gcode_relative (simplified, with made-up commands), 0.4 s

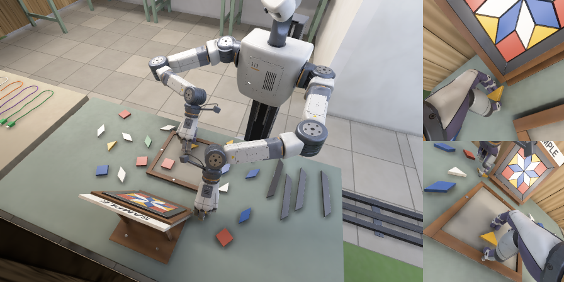R 515 -138 23, 2 1 -100, 97 22 3, 52, tips 16 15 123, 24 81 126, 7 82 125, -10 40 62, -21 39 56. L 725 62 15, 0 -1 -100, -95 -31 0, 26, tips 15 -27 124, 23 -68 126, 6 -68 125, -10 -40 63, -21 -39 57. Base. Camera 972 234 786, -54 -31 -78, -53 85 3

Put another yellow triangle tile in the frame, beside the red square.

T1 G91 G1 X0.5 Y-6.2 Z18.4 A0.0 B0.0 C1.4 S65.2
T1 M100 (thumb) -0.9 -1.0 0.2
T1 M100 (middle) 0.0 -0.9 -0.1
T1 M100 (ring) 0.2 -0.1 2.5
T1 M100 (little) -0.1 -0.2 2.8
T2 G91 G1 X-3.1 Y-1.0 Z27.8 A0.0 B0.0 C0.0 S10.6
T2 M100 (index) 0.5 1.5 -1.2
T2 M100 (middle) 0.0 1.3 -0.4
T2 M100 (ring) 0.1 0.1 -4.3
T2 M100 (little) 0.2 -0.5 -2.8
